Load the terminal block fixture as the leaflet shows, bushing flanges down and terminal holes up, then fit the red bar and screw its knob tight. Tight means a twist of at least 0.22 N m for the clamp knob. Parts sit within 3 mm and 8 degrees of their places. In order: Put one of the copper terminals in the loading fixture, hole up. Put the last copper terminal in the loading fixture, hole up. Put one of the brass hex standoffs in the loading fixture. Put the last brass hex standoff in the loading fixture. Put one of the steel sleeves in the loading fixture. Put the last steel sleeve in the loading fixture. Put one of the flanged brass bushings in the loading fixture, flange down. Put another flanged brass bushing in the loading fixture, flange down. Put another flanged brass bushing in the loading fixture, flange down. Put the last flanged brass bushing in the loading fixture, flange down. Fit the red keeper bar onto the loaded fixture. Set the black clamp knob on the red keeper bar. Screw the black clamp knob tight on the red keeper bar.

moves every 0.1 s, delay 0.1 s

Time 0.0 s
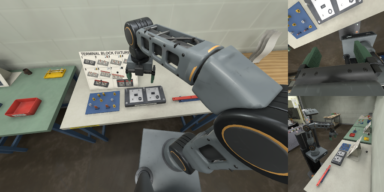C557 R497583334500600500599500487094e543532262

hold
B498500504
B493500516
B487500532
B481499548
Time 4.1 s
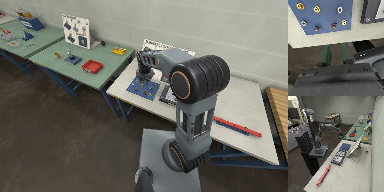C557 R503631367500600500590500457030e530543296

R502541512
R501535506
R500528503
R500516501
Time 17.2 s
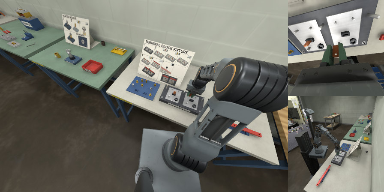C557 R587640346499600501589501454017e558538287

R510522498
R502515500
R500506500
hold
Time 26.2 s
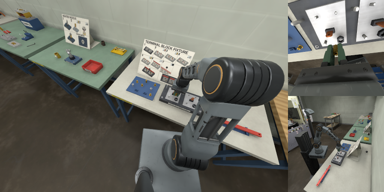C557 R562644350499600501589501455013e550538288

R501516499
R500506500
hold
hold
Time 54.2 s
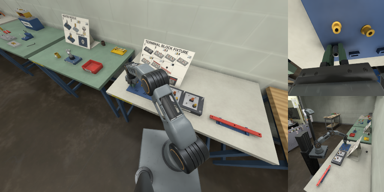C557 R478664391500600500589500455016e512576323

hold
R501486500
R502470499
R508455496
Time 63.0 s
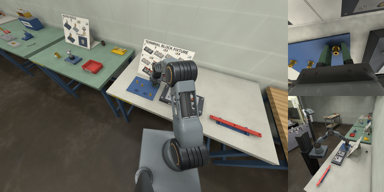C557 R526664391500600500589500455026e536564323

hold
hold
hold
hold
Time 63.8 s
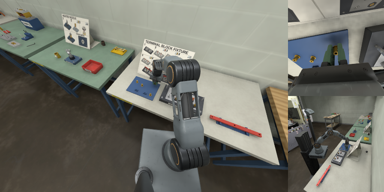C557 R527653391500600501589500455013e537559319

R530462485500500500500
R545478477
R554492472
R554499472
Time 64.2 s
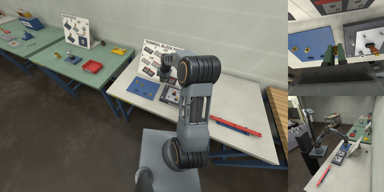C557 R544642382499600501589501455013e544549308

R546506476
R536512482
R521518490
R508521496
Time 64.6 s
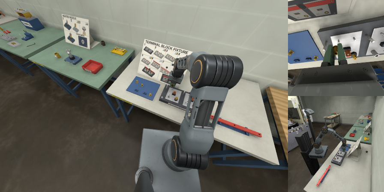C557 R559647374500600501589501455013e550547305

R501514499
hold
hold
hold
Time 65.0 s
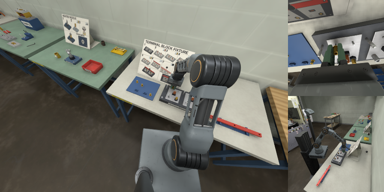C557 R560650373500600501589500455013e551548307

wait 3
R500501500
R499503499
R499505498
R499505499
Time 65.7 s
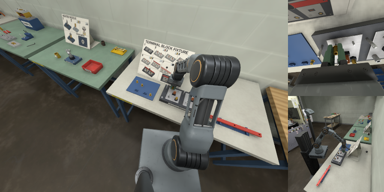C557 R559651373500600501589500455013e551548307

R500505500
R500505501
R500506500
R500505500
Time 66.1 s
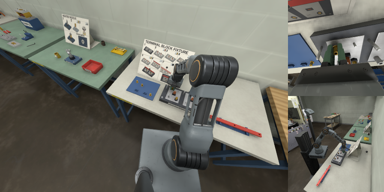C557 R559654373500600501589500455013e551549308

R500505500
R500505500
R500504500
R500502500
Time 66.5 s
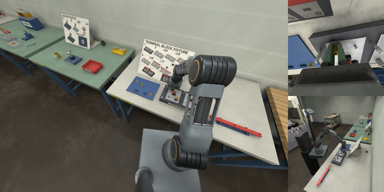C557 R559656373500600501589500455013e551550309

hold
hold
R500501500500500500517
hold
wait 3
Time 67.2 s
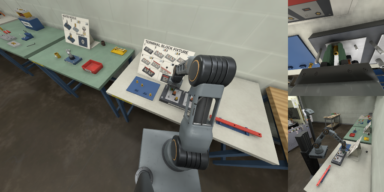C557 R559656373500600501589500455024e551550309

hold
hold
hold
R500493500
R500480500
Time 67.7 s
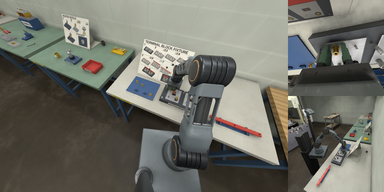C557 R559655373500600501589500455030e551549309

R490472498
R472472494
R454480491
R444491489
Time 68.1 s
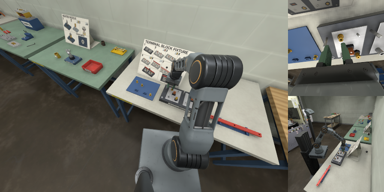C557 R548644371500600501589500455030e546544302

R441498489
R440501488
R444506489
R453514491
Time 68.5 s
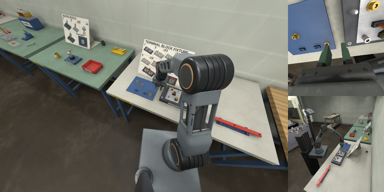C557 R523644367500600501589500455030e537543300

R468521494
R484524497
R495520499
hold
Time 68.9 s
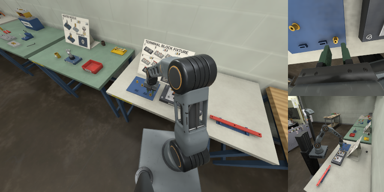C557 R515653365500600501589500455030e532547303

R500502500
hold
hold
hold
R501511501
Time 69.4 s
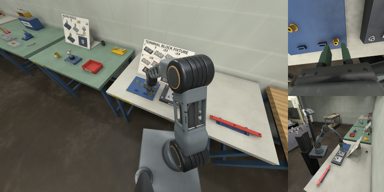C557 R515654365500600501589500455030e532547304

R501521501
R501524501
R500520501
R500511500
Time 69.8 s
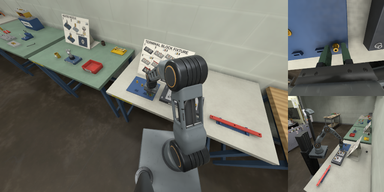C557 R515663365500600501589500455030e531551309

R500503500
hold
R500500500500500500470
hold
hold
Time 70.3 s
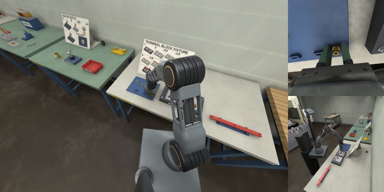C557 R515664365500600501589500455030e531551309

hold
hold
hold
hold
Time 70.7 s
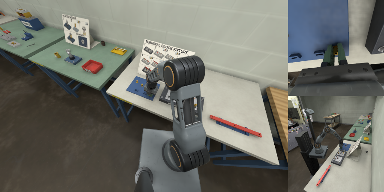C557 R515664365500600501589500455013e530551309

hold
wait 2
R500486500
R502470500
R509456500
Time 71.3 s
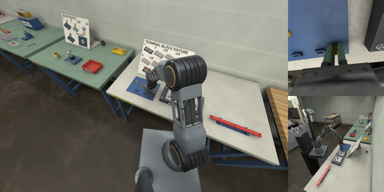C557 R515657365500600501589500455013e532548306

R520451500
R538464502
R555481502
R564494503
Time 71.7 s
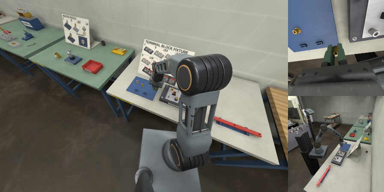C557 R530642366499600501589501455013e539542298

R567499503
R566501503
R565502503
R556505503
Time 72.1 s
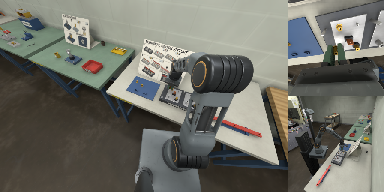C557 R558642367499600501589501455013e549542298

R546511502
R528519501
R511522501
R502515501
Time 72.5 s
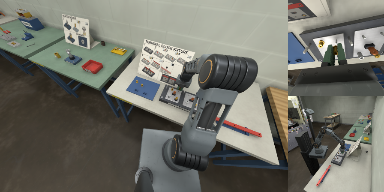C557 R571649367500600500589500455013e555545302

hold
hold
hold
hold
hold
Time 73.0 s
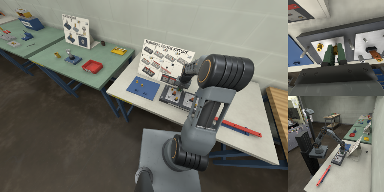C557 R571650367500600501589500455013e555546303

hold
R500501500
R501503500
R501505500
R500506500
R500505500
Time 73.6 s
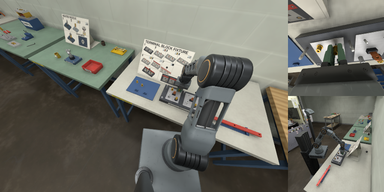C557 R571652367500600500589500455013e555547304

R500505501
R500505501
R500505500
R500505500
